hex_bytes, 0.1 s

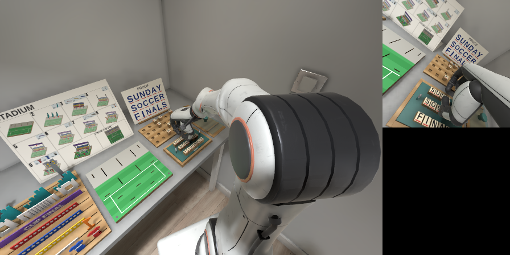R -45 590 544, 0 100 0, -69 0 72, 5, tips 24 48 155, 25 85 156, 9 64 90, -14 61 80, -31 59 73. Camera 637, 0 70 72, 100 0 0

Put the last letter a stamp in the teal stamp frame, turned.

7FC82B7BC7F97F98BFF5680080080080080080080080080080080080080B7E3846
